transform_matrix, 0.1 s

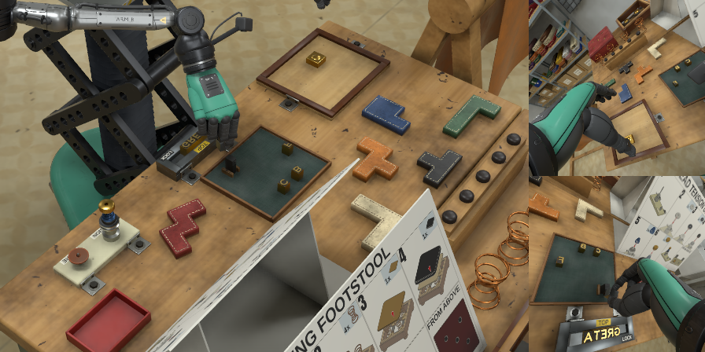R 515 -311 78, 0 0 -100, 88 -48 0, 4, tips 15 32 124, 16 59 125, 6 44 64, -10 41 57, -21 41 52. L 495 -48 240, 0 0 -100, -100 0 0, 96, tips 15 12 123, 21 -106 124, 4 -106 125, -13 -107 122, -28 -104 102. Camera 1206 -1244 1175, -38 59 -72, 83 56 2
right matrix: 0.480 0.877 0.000 0.515 0.877 -0.480 0.004 -0.311 0.003 -0.002 -1.000 0.078; gripper: 0.004; thumb: 0.015 0.032 0.124; index: 0.016 0.059 0.125; middle: 0.006 0.044 0.064; ring: -0.010 0.041 0.057; little: -0.021 0.041 0.052
left matrix: 0.000 -1.000 -0.001 0.495 -1.000 0.000 0.000 -0.048 0.000 0.001 -1.000 0.240; gripper: 0.096; thumb: 0.015 0.012 0.123; index: 0.021 -0.106 0.124; middle: 0.004 -0.106 0.125; ring: -0.013 -0.107 0.122; little: -0.028 -0.104 0.102

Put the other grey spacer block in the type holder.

right matrix: 0.220 0.976 -0.001 0.470 0.976 -0.220 0.004 -0.339 0.003 -0.002 -1.000 0.077; gripper: 0.000; thumb: 0.016 0.044 0.121; index: 0.018 0.046 0.120; middle: 0.006 0.044 0.063; ring: -0.010 0.042 0.056; little: -0.021 0.041 0.051
left matrix: 0.000 -1.000 0.000 0.495 -1.000 0.000 0.000 -0.047 0.000 0.000 -1.000 0.240
